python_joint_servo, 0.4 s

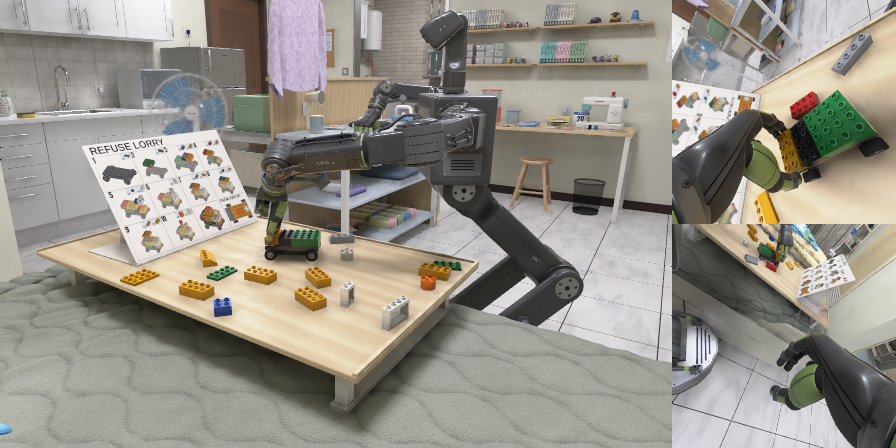R joints 79 122 -66 135 127 -66 -39, 235 -354 282, 0 0 -100, 64 77 0, 31, tips 15 24 125, 23 70 126, 6 70 125, -10 40 67, -22 39 60. L joints 92 64 -101 83 126 -60 -87, 514 326 166, 25 3 -97, -3 100 2, 64, tips 15 -8 124, 23 -86 125, 6 -87 125, -10 -43 56, -22 -42 51. Torso joints 303. Base. Camera 359 1440 529, 0 -96 -29, -100 0 0
right.servo_j([1.371, 2.126, -1.150, 2.348, 2.211, -1.152, -0.683])
right.gripper.move(0.031)
right.move_thumb(0.015, 0.024, 0.125)
right.move_index(0.023, 0.070, 0.126)
right.move_middle(0.006, 0.070, 0.125)
right.move_ring(-0.010, 0.040, 0.067)
right.move_little(-0.022, 0.039, 0.060)
left.servo_j([1.607, 1.120, -1.763, 1.440, 2.198, -1.045, -1.522])
left.gripper.move(0.064)
left.move_thumb(0.015, -0.008, 0.124)
left.move_index(0.023, -0.086, 0.125)
left.move_middle(0.006, -0.087, 0.125)
left.move_ring(-0.010, -0.043, 0.056)
left.move_little(-0.022, -0.042, 0.051)
torso.move(0.303)
base.move(0.000, 0.000, 0.000)

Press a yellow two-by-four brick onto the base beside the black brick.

right.servo_j([1.371, 2.126, -1.157, 2.350, 2.208, -1.148, -0.686])
right.move_thumb(0.015, 0.023, 0.125)
right.move_index(0.023, 0.069, 0.125)
right.move_middle(0.006, 0.069, 0.126)
right.move_little(-0.021, 0.039, 0.060)
left.servo_j([1.650, 1.115, -1.783, 1.433, 2.212, -1.078, -1.515])
left.gripper.move(0.063)
left.move_thumb(0.015, -0.011, 0.124)
left.move_index(0.023, -0.084, 0.125)
left.move_middle(0.006, -0.085, 0.125)
left.move_ring(-0.010, -0.040, 0.066)
left.move_little(-0.021, -0.039, 0.059)
torso.move(0.305)
